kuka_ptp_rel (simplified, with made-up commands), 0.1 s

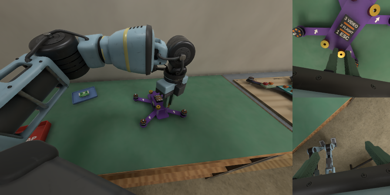R joints 27 122 29 122 128 -90 42, 365 -339 204, 0 0 -100, 0 -100 0, 110. L joints 136 17 -94 90 -77 89 -52, 515 33 80, 0 -1 -100, 82 -57 0, 17. Torso joints 327. Base. Head 19 44. Camera 217 28 382, 69 24 -69, 33 -95 0

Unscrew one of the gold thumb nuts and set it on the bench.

L: PTP_REL {A1 0.34, A2 -0.24, A3 -0.56, A4 -0.44, A5 0.60, A6 -0.20, A7 11.99}
L: GRIP(12.6)
